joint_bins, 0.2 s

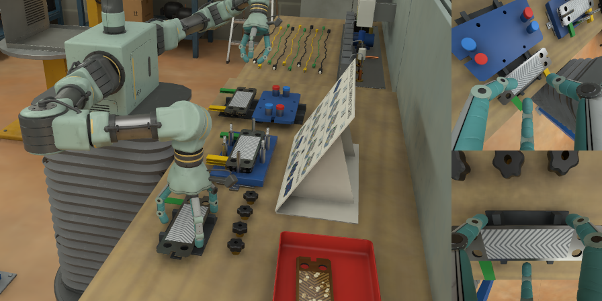R joints 121 79 -117 102 -121 112 -76, 400 -497 33, 0 0 -100, -49 -87 0, 122, tips 0 -74 146, 64 37 147, -50 29 147. L joints 92 71 -62 111 -93 114 -78, 386 282 169, 0 -53 -85, 0 -85 53, 45, tips 0 43 146, 22 -12 147, -21 -10 146. Torso joints 247. Base. Camera 687 -1395 692, -20 87 -46, 97 23 1

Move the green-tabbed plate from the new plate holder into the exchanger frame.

128 128 128 128 128 128 128 218 128 128 128 128 128 128 128 128 128 128 128 128 128 128 128 128 80 128 128 128 128 128 128 128 128 128 128 128 128 128
